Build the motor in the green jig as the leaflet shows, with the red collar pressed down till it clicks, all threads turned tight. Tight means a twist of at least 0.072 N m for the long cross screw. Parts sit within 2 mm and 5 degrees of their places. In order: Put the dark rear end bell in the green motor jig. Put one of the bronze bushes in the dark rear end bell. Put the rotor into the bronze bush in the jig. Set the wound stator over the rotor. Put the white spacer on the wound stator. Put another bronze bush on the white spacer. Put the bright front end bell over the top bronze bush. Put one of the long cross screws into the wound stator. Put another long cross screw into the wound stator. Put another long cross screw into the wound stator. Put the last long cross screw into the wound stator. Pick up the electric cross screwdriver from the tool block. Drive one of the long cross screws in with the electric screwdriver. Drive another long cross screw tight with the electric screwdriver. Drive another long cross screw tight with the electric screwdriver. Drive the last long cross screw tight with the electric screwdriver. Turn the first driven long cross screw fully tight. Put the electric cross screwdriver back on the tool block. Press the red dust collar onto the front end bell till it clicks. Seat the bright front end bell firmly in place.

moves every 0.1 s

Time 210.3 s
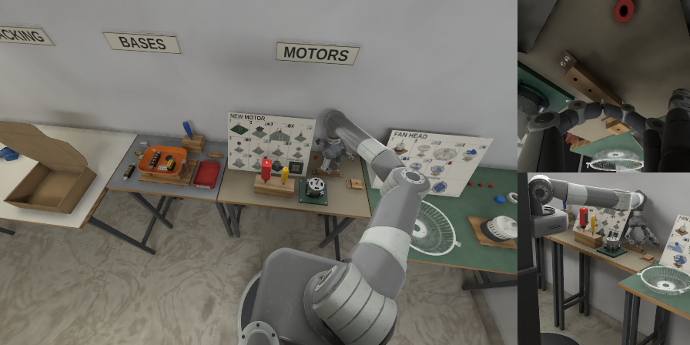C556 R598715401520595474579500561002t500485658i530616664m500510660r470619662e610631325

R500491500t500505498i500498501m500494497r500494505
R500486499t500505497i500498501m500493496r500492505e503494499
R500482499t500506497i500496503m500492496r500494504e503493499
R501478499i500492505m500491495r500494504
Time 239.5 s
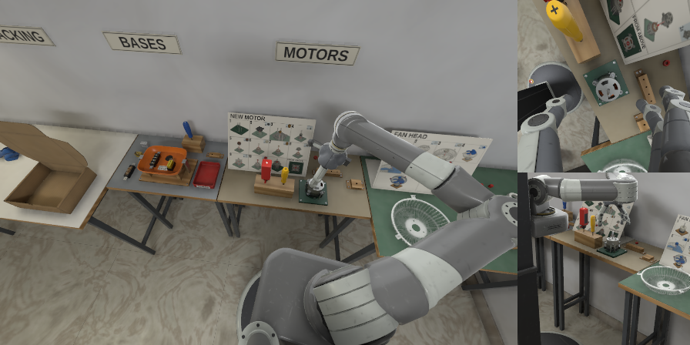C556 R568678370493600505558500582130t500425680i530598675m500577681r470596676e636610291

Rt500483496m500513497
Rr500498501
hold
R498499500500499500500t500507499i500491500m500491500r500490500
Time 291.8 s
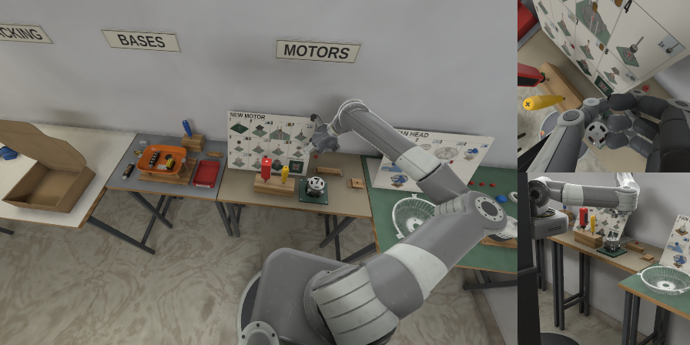C556 R561675399472593526582509557000t500500676i530514632m500514633r470514632e633620298

R534516525506516506500e505529485
R535516525506517506500e504527485
R533518524506517506500e502526487
R529520522506516506500e500527489
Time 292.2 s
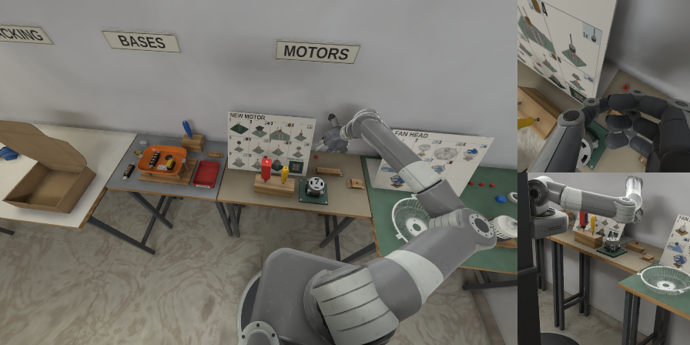C556 R574681409471588538591513538000t500500676i530514632m500514633r470514632e634633292

R523526517506516505500e499530487
R516533512507516505500e498534483
R508536506507515504500e497534482
R503536502507514503500e498525484
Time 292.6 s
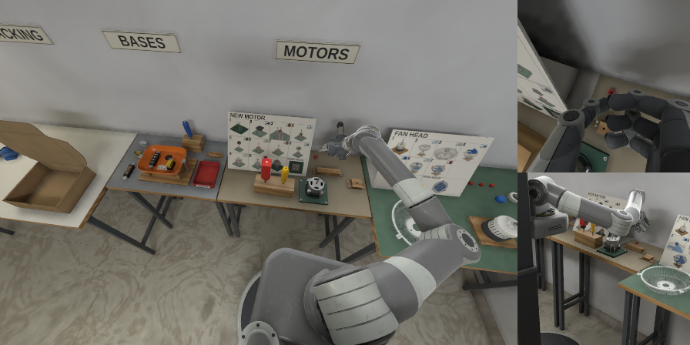C556 R584696416476581553597519515000t500500676i530514632m500514633r470514632e633646286

R499531500506511502500e501511488
R497521499504507501500e501503493
R498511499502504501500e500502497
R499504499e500501498
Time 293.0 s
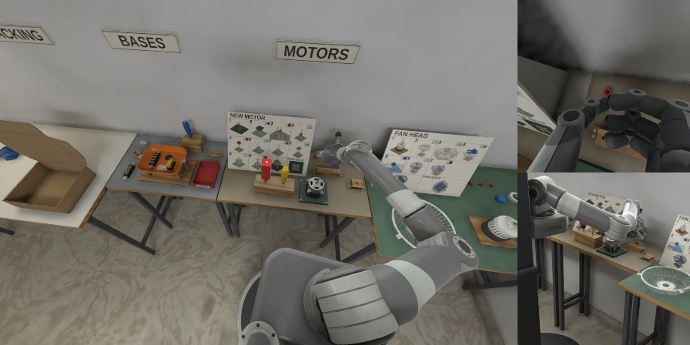C556 R584706417481577561598521504000t500500676i530514632m500514633r470514632e633650282

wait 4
R500500500
hold
hold
R499502502
R499505505
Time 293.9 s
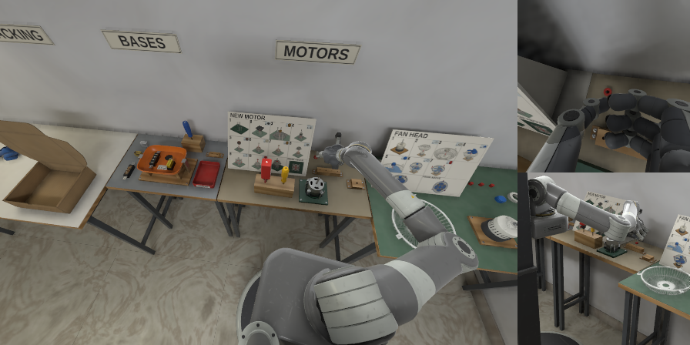C556 R584707417481577561598521504000t500500676i530514632m500514633r470514632e633650283

R499510510e498495511
R499513514e498489516
R499515515e496494516
R499515514e493503514
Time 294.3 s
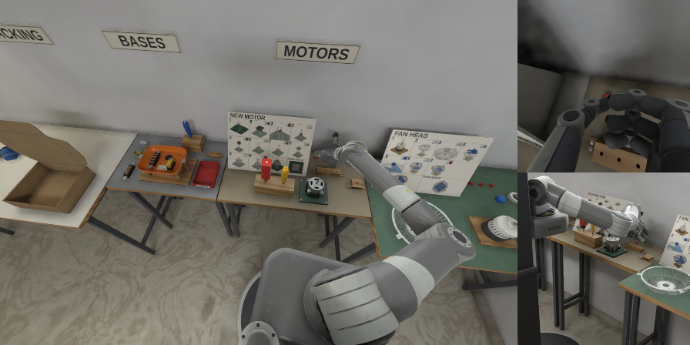C556 R584712422481577561598521504000t500500676i530514632m500514633r470514632e632647288

R499514510e495503510
R499512506500500499500e497498508
R500508503e499495506
R500505501e501494502
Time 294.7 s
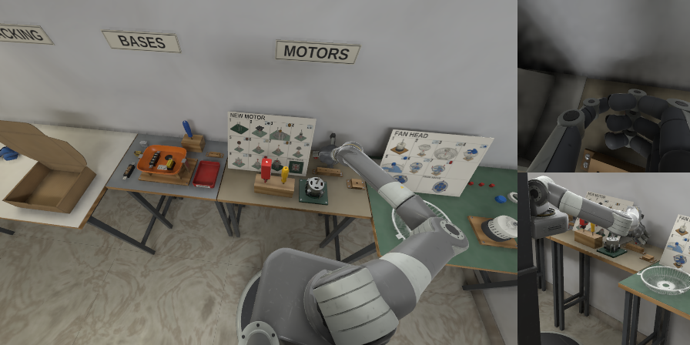C556 R583717426481577561598520504000t500500676i530514632m500514633r470514632e630647292

R500505500e501497500
Re500499500
R500501500
hold
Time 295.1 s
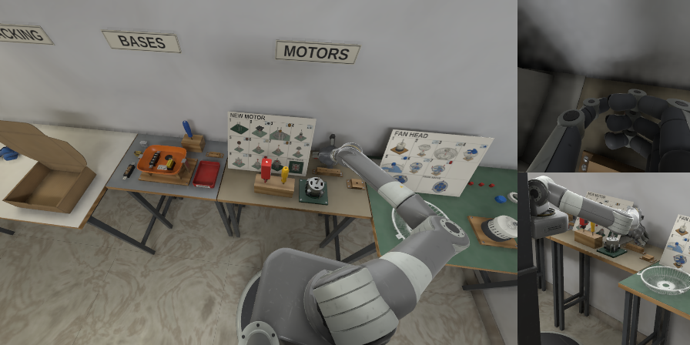C556 R583719426481577561598520504000t500500676i530514632m500514633r470514632e630646293

hold
hold
hold
hold
R500501500
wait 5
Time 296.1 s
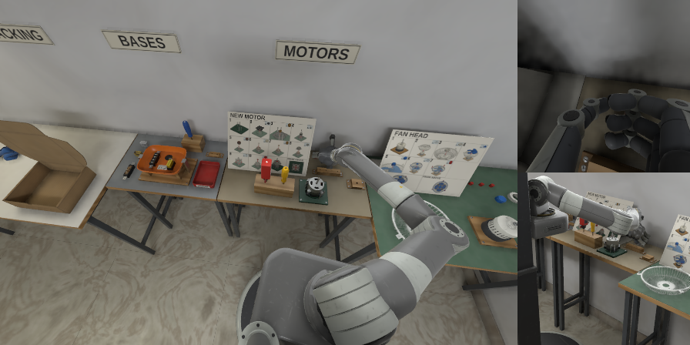C556 R583719426481577561598520504000t500500676i530514632m500514633r470514632e630646293

hold
hold
hold
R500501500
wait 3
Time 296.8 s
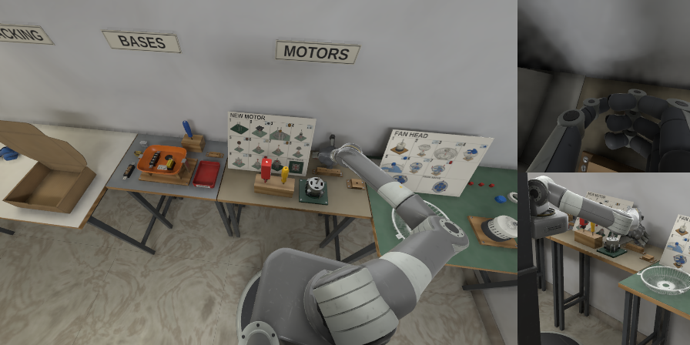C556 R583719426481577561598520504000t500500676i530514632m500514633r470514632e630646293

R500501500
hold
Rt500500501
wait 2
R501501499
R502500499
R506499498
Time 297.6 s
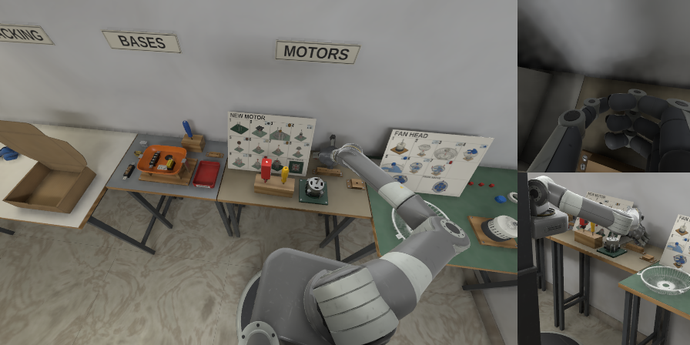C556 R584719425481577561598520504000t500500676i530514632m500514633r470514632e631646292

R509499497
R510499496
R510499496
R508500497t500500499
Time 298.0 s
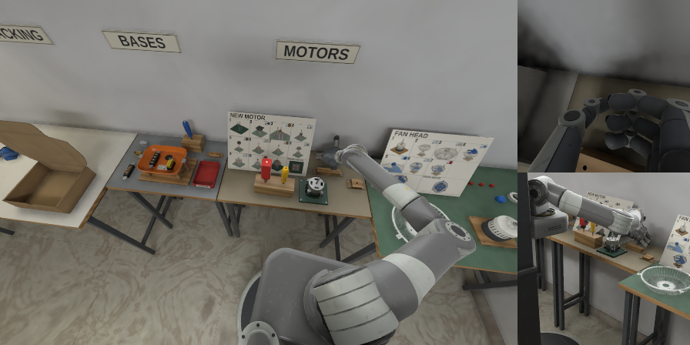C556 R589719424481577561598520504000t500500677i530514632m500514633r470514632e632645290

R505500498
hold
R500499500
R500497500
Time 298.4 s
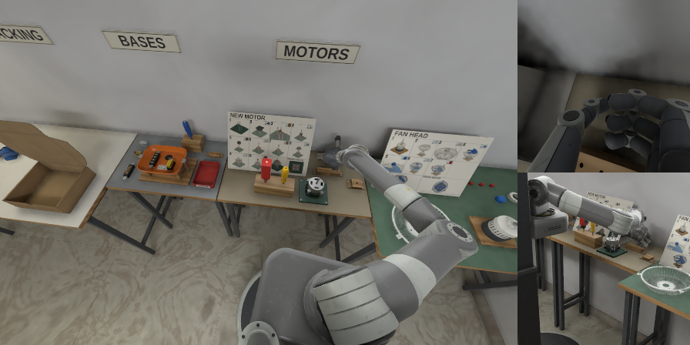C556 R589718423481577561598520504000t500500676i530514632m500514633r470514632e632645289

R500494499
R500489495e503498495
R500483491
R501480486
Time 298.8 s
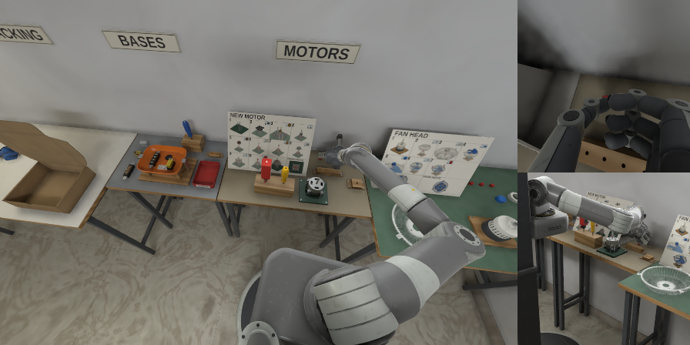C556 R589712420481577561598520504000t500500676i530514632m500514633r470514632e634643287

R501479483
R500483484e507492486
R500489489
R500495495
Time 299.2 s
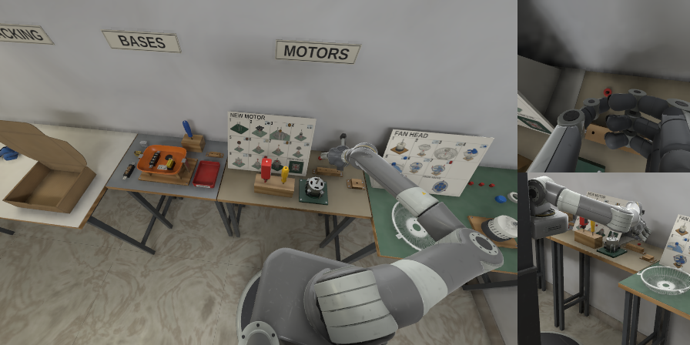C556 R590706414482577561598520504000t500500676i530514632m500514633r470514632e637639281

hold
hold
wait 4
R504500499
R508500499
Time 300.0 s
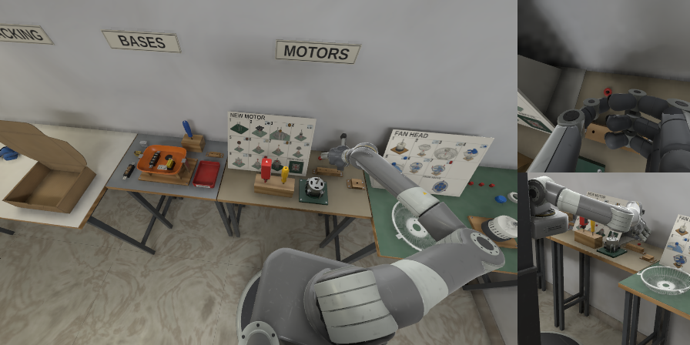C556 R590706414481577561598520504000t500500676i530514632m500514633r470514632e638638281

R513500498
R515500498
R513500498
R509500499
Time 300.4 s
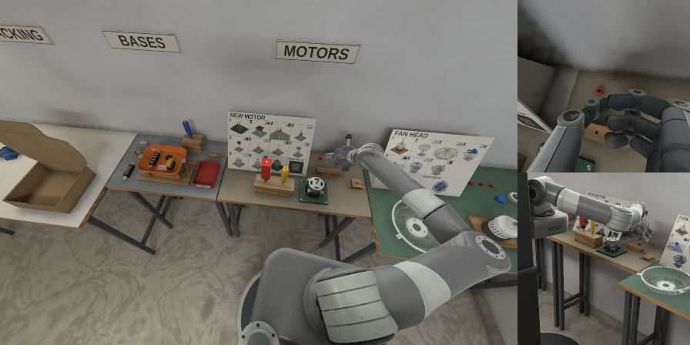C556 R596706413481577561598521504000t500500676i530514632m500514633r470514632e638637278

R505500500
Re500503498
hold
hold
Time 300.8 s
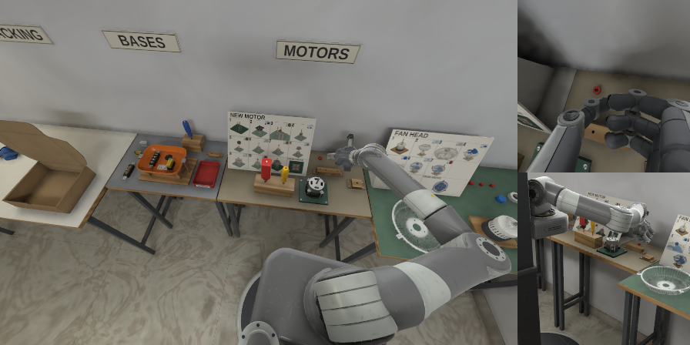C556 R597706413481577561598521504000t500500676i530514632m500514633r470514632e638638278

Rt500499501i500500501r500500501
Rt500487505i500508516m500505513r500508516
Rt500457510i500540539m500525537r500540540
Rt500431506i500578537m500556544r500582536
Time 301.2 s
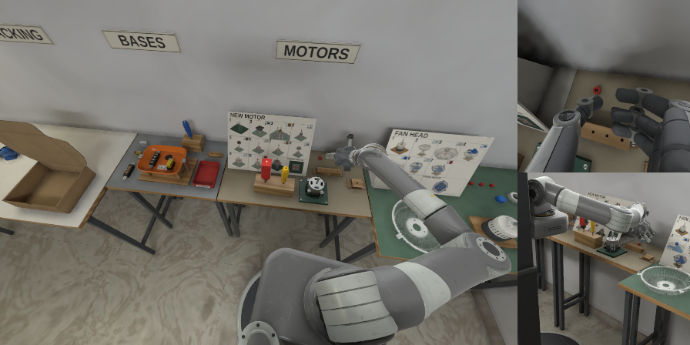C556 R597706413481577561598520504029t500477684i530537664m500528661r470537665e638638278

Rt500424496i500590511m500567529r500593509
Rt500445491i500569487m500546509r500569485
Rt500467490i500537481m500524498r500533483
Rt500485494r500513491
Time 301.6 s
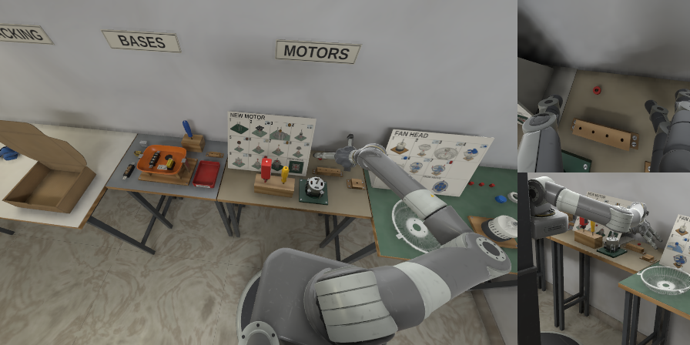C556 R597706413481577561598520504152t500411678i530622660m500587679r470622659e638638278

Rm500505499
Rt500502499m500496500
R499500501t500511500m500488500
R497501503499501498500t500512500
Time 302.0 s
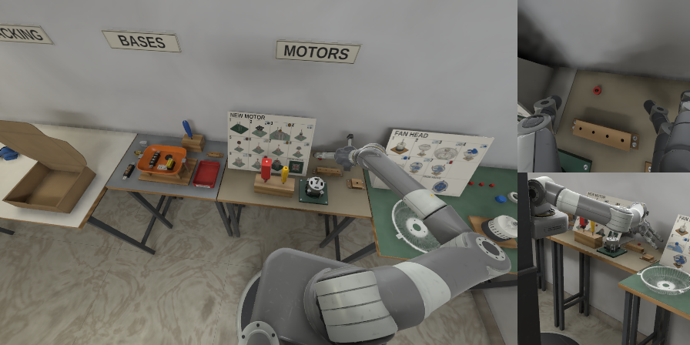C556 R597706414482577561598520504142t500416677i530625657m500581679r470624658e638637278

R495503505497502496500t500510499m500490499
R493505508495503495500t500508499m500489499
R493506510495503494500t500507500m500489500
R492506511494504493500t500506500m500488500
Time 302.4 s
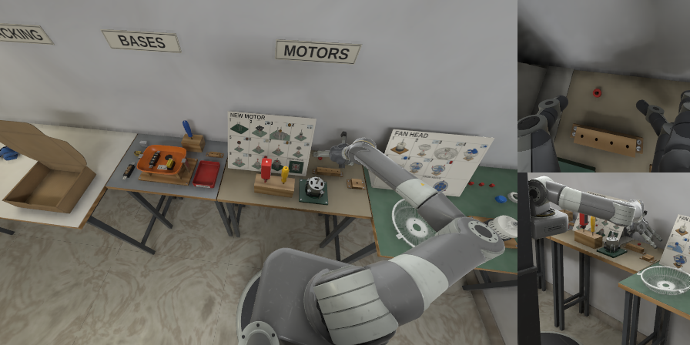C556 R594708417491583556599512498119t500425676i530625657m500568678r470624658e636633287

R492506511494504492500t500507500m500487500e488489532
R491507512494504492500t500507500m500488500e486491532
R491507512494504492500t500508500m500488500e484490533
R491506512494503493500t500509500m500488499
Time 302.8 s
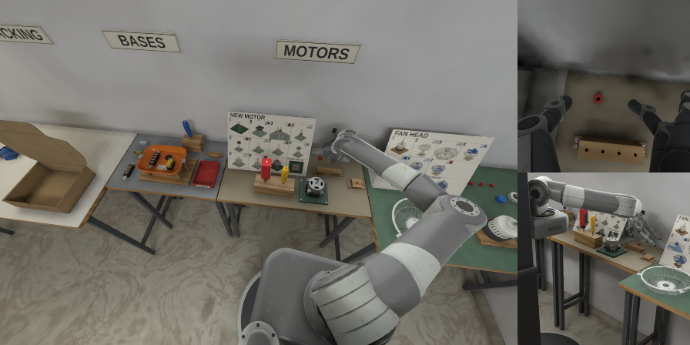C556 R591711422504588548600500492096t500433676i530625657m500553678r470624658e630628301

R492506510494503493500t500509500m500488494
R494505508495503494500t500510499m500488488
R495503506497502496500t500510500m500487484
R497501504498501497500t500510500m500489489
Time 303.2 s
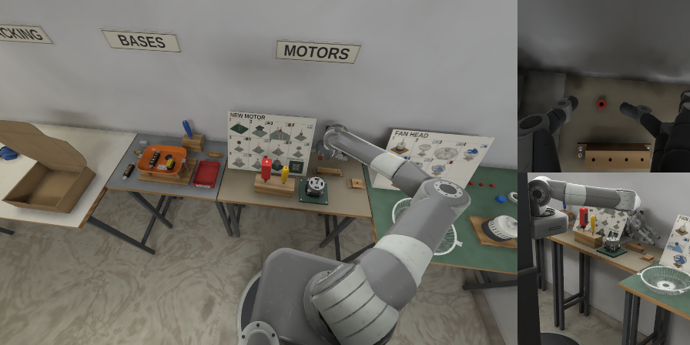C556 R589713425512590542599492488067t500444676i530625657m500535663r470624658e624625311

Rt500509499m500491494
R499500500t500511491m500498498
Rt500512487m500497499
Rt500512484m500498500
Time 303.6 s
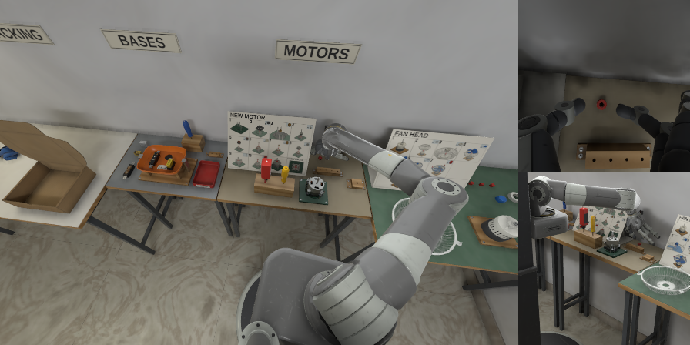C556 R588713426513590541599491488047t500459667i530625657m500529660r470624658e623625313

Rt500512489
Rt500509494
Rt500501502i500499501m500497499r500501499
Rt500500503i500495504m500488495r500498501
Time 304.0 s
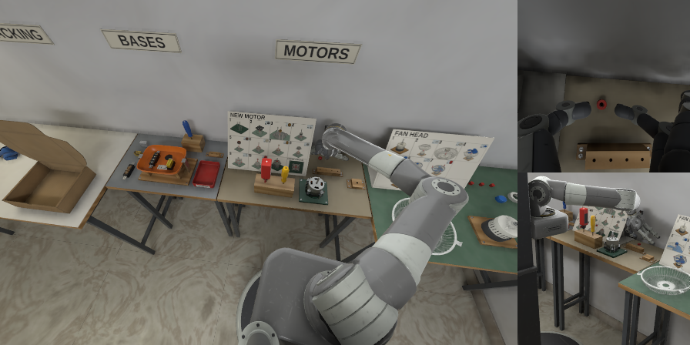C556 R588713426513590541599491488036t500467659i530624657m500526660r470623658e623625312

Rt500499500i500499500m500501500r500501499
Rt500503498i500501499m500503501
R500501500r500503497
R500504500r500505496
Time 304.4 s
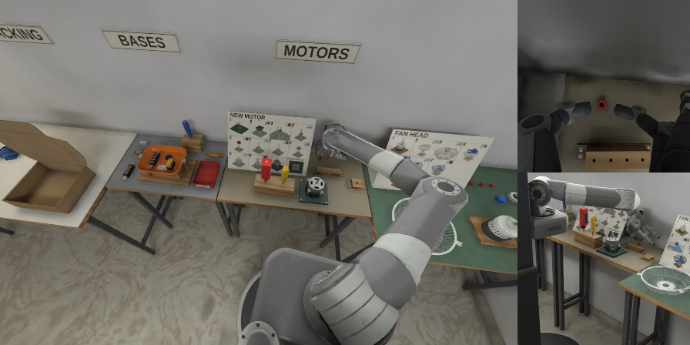C556 R588714426513590541599491488034t500469658i530624657m500527660r470621661e623625313

R500508500
R500512501500501500500t500501500e498509501
R501516501e498513500
R500517501
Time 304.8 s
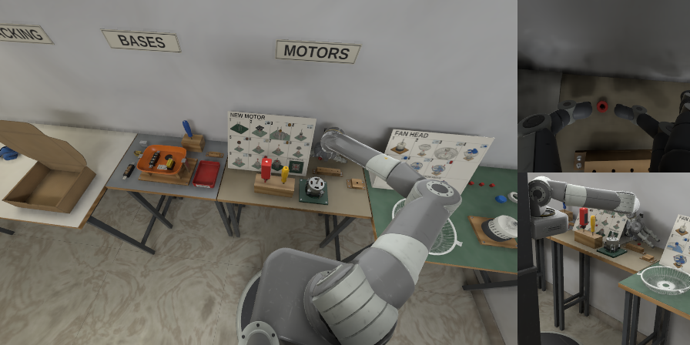C556 R589720426513590541599491488034t500470658i530624657m500527660r470624658e622628313

R500515500
R500510500
R500506500
hold
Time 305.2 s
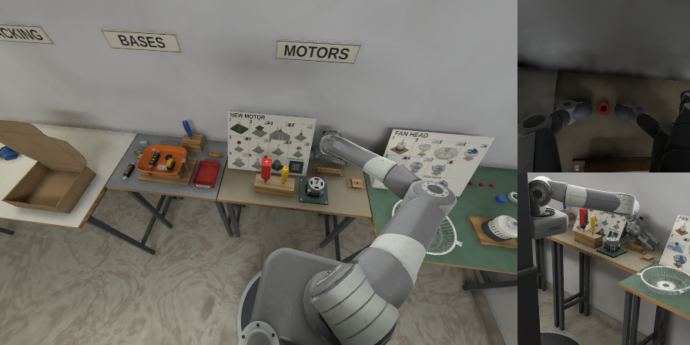C556 R589724426513590541599491488033t500470658i530624657m500527660r470624658e621631314

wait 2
Rt500505500m500496500r500501499
hold
Rm500496500
Rt500503500m500496500
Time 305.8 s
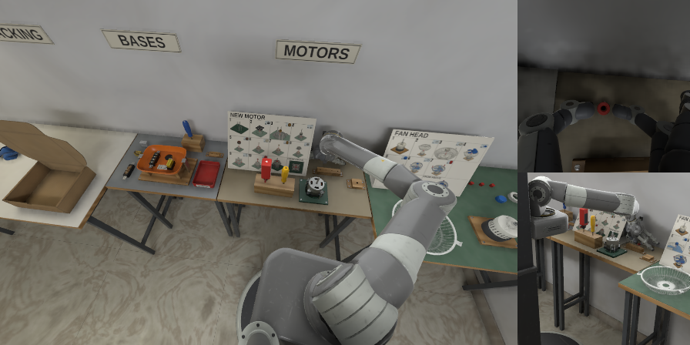C556 R588724426513590541599491488026t500474658i530624657m500523660r470623659e621631313

Rt500503500m500496500
Rt500503500m500496500
Rt500503500m500496500
Rt500504500m500496500
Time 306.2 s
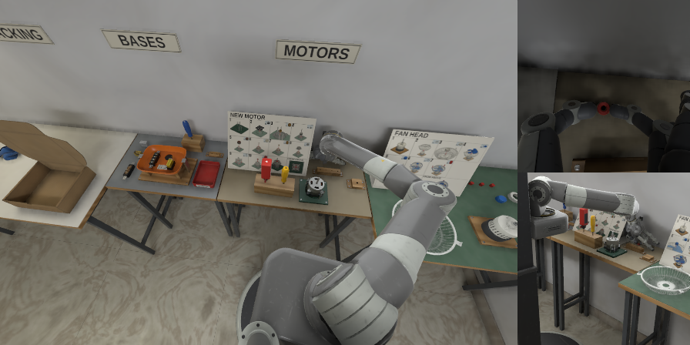C556 R588724426513590541599491488018t500477658i530624657m500519660r470623659e621631313

Rt500504500m500496500
Rt500504500m500496500
Rt500499500m500499500
Rt500501499i500497502m500497498r500500499
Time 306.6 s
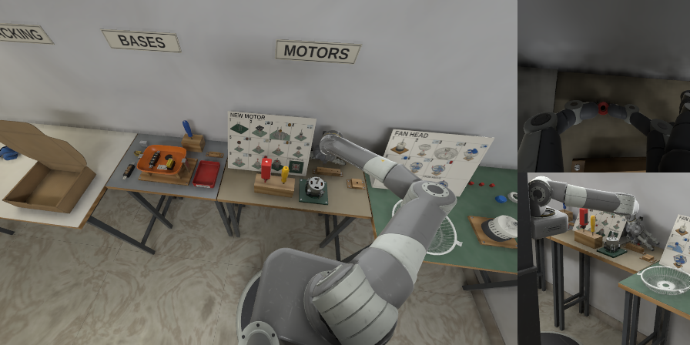C556 R589724426513590541599491488014t500479658i530624657m500516660r470623659e621631314

Rt500501498i500493506m500496497r500497503
Rt500503499i500492506m500495498r500495504
Rt500503499i500492506r500495504
Ri500492506m500496499r500494504
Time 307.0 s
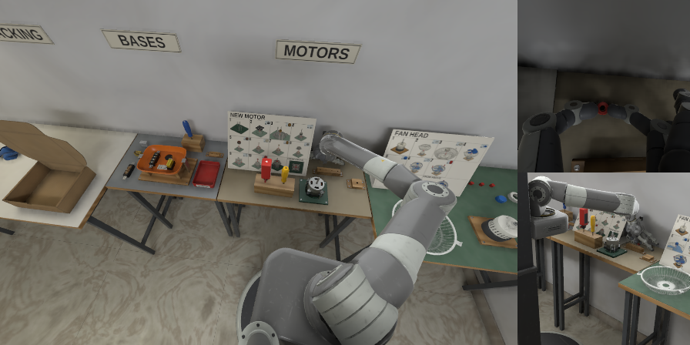C556 R589724426513590541599491488013t500479658i530616663m500516660r470619662e621631314

Ri500493505r500493505
Ri500492505m500495498r500492506
R499501500500500501500t500503498i500492505m500494497r500492506
R499500500i500492505
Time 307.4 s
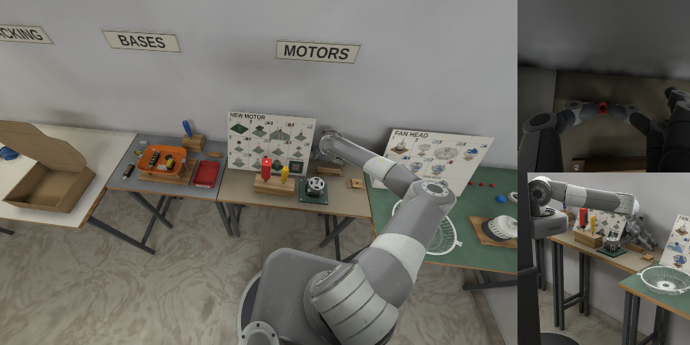C556 R589723426514590541599490488013t500479658i530607670m500516660r470616664e621631314

R499498500t500504498i500492504
R500495499i500491504r500492505
R501490498i500493503r500492505
R504484494m500493497r500492505e508493491
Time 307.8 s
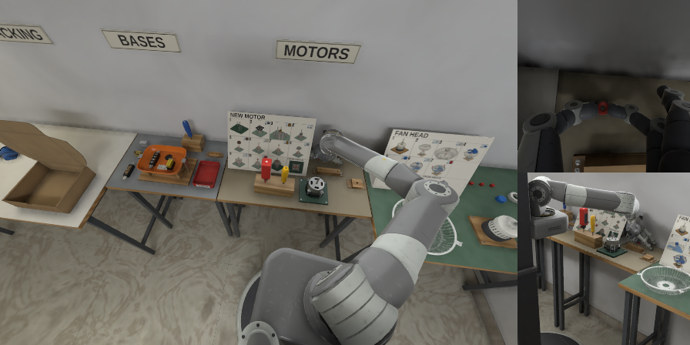C556 R589721425513590541599491488013t500479658i530597675m500516660r470608670e622629313

R508477488t500503499i500501500m500495498r500494504e512490486
R511473479t500502499i500506498m500496498r500498501
R513470472500501500500i500509496r500502498
R511469467i500508496r500504497
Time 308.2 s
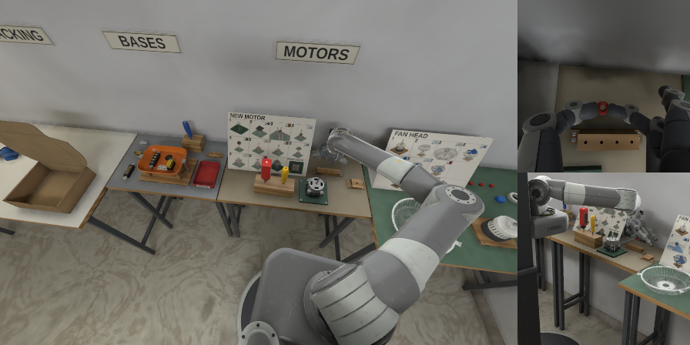C556 R593710417514590541599491487013t500479658i530602673m500516660r470604672e629622304

R504469464499501500500t500503499m500495498r500502498
R496471462499502500500i500500499m500495497r500499501e514476473
R487474461i500497502m500494497r500496502e510479477
R480477461499502500500t500504499i500494503m500493497r500494503e506477483
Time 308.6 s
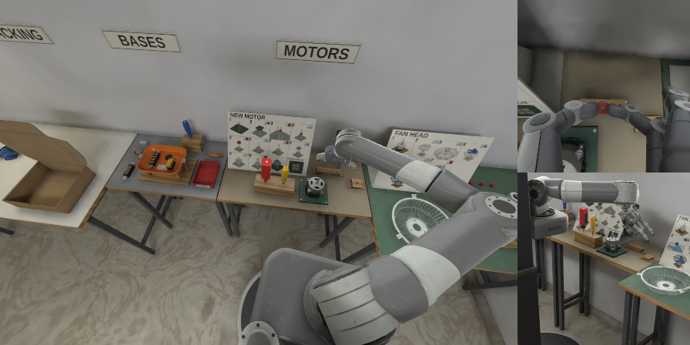C556 R591697400514590541598491485013t500479658i530604671m500516660r470605671e635610292

R475481461i500493504r500494503e504476486
R471485461499502500500t500504498r500494503e501478491
R468488462i500495502r500495503e498477496
R470491466499501500500e497479499
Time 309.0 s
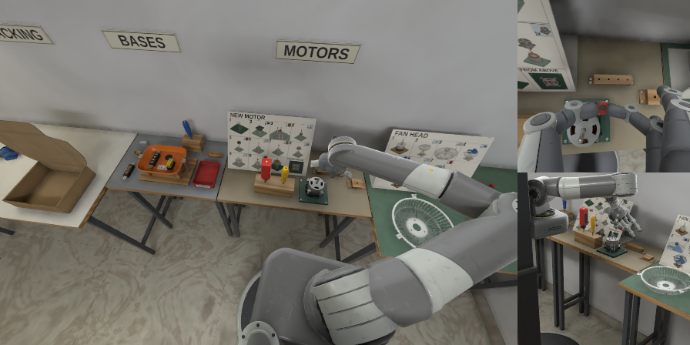C556 R579690383516590541598491482013t500479658i530597675m500515660r470597675e636601288

R475494471499501501500e495485502
R481497479499501501500e497490502
R489500488499501500500e497494504
R494502494t500503498m500494497e499499503
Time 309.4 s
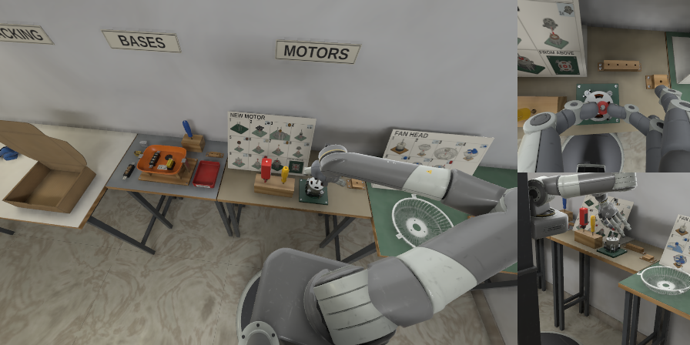C556 R571688374516590540598491480013t500479658i530595676m500515660r470596676e635596288

Rt500502499i500504498m500496498r500504498e500500501
Ri500509496r500508496
Ri500511495r500510494
Ri500509495r500509495
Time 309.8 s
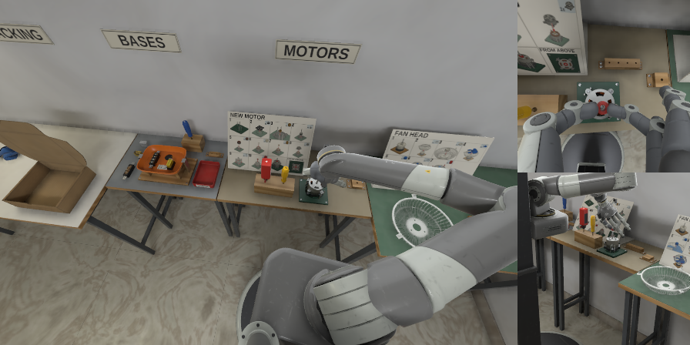C556 R570688373516590540598491480013t500479658i530603672m500515660r470603673e635596289

hold
Ri500504497r500504498
hold
hold
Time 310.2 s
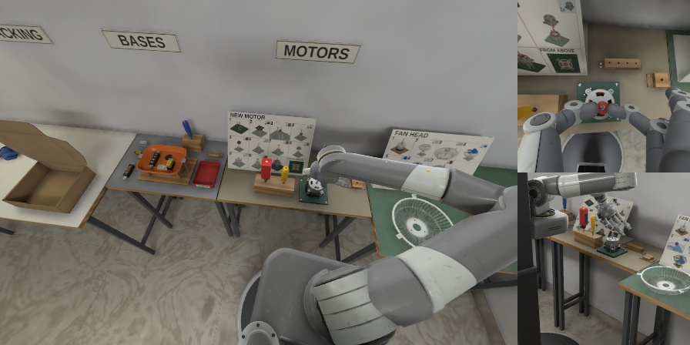C556 R571688373516590540598491480013t500479658i530609668m500515660r470609669e635596289

R500500500500500501500
hold
R501501499501500502500i500501500r500501499
R501502499501500503500
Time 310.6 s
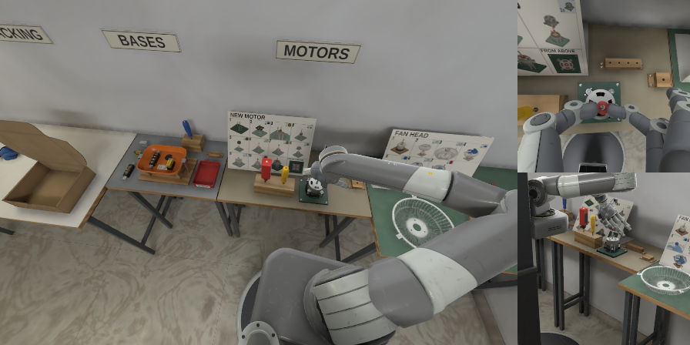C556 R571689373514590541598494480013t500479658i530611668m500515660r470610669e635597287

R500504499501500503500
R500506500
R500507500500500501500
R500508500
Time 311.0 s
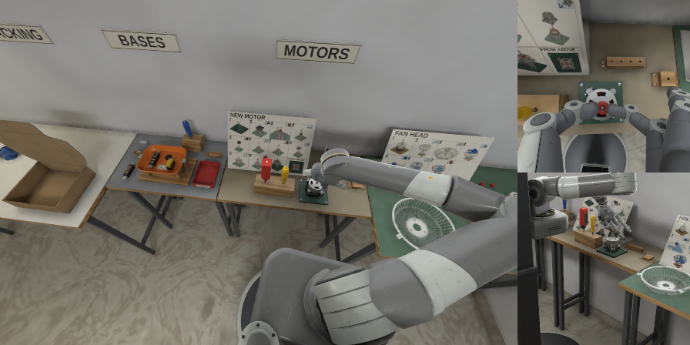C556 R571691373511591541598497480013t500479658i530611668m500515660r470610668e637600286

R500511499e502512501
R500513500
R500515500
R500515500
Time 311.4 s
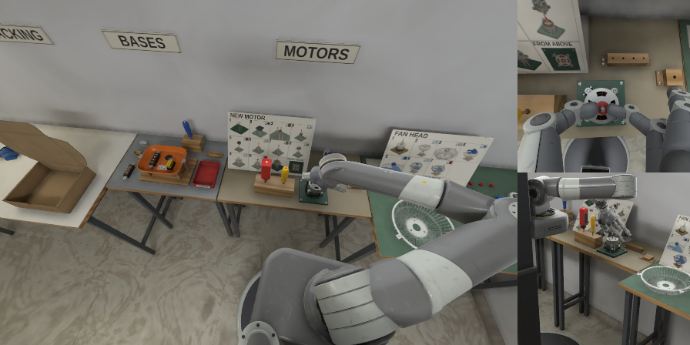C556 R571697373511591541598497480013t500479658i530611668m500515660r470610668e637605286

R500513500
R500510500e502511499
R499507499
R500503500
